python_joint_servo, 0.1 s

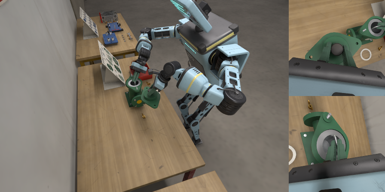R joints 107 31 -88 108 -127 55 -13, 570 -13 961, 54 46 -71, 80 -1 60, 5. L joints 118 62 -80 122 -102 71 34, 522 231 1049, 50 -26 -83, -46 -89 0, 31. Torso joints 420. Base. Camera 723 922 1703, -17 -70 -69, -96 27 -5
right.servo_j([1.870, 0.549, -1.534, 1.883, -2.225, 0.961, -0.219])
right.gripper.move(0.005)
left.servo_j([2.051, 1.082, -1.393, 2.123, -1.776, 1.242, 0.601])
left.gripper.move(0.031)
torso.move(0.420)
base.move(0.000, 0.000, 0.000)

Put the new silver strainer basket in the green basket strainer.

right.servo_j([1.869, 0.551, -1.534, 1.884, -2.224, 0.961, -0.221])
right.gripper.move(0.000)
left.servo_j([2.054, 1.084, -1.389, 2.127, -1.773, 1.245, 0.603])
left.gripper.move(0.000)
